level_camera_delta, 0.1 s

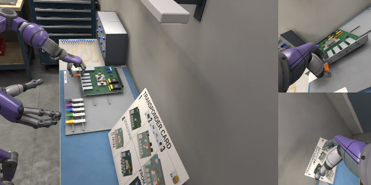R -199 400 452, 72 26 65, 57 30 -76, 96, tips 15 -12 123, 21 106 124, 4 106 125, -13 107 122. L -279 763 1110, 16 99 5, -94 16 -30, 39, tips 14 -13 125, 24 -67 125, 6 -66 124, -10 -40 66. Base. Camera 815, 7 61 79, 99 -11 0

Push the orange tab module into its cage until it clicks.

R504501501500500500500 L509503504500500499489t503468492i500483500m500482501r500500500 B500500500
